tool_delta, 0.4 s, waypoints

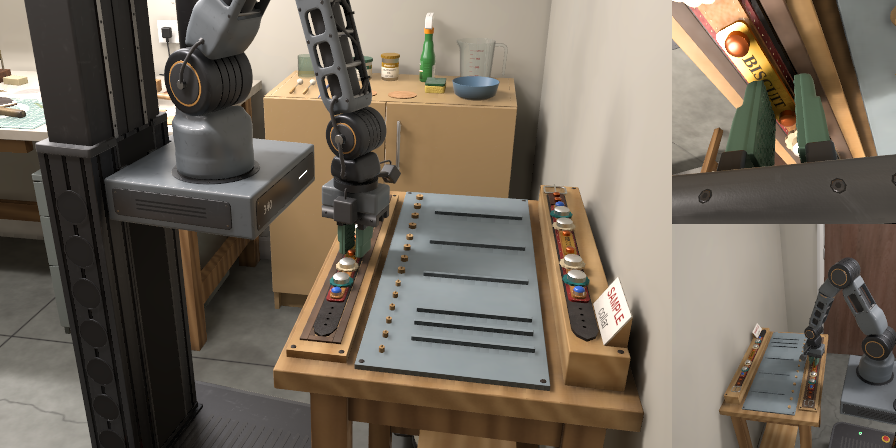R 28 499 1040, 0 100 0, 90 0 -45, 17. Base. Camera 528, 0 41 91, 100 1 0

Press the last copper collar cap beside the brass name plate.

R496500489500500500500 B500500500
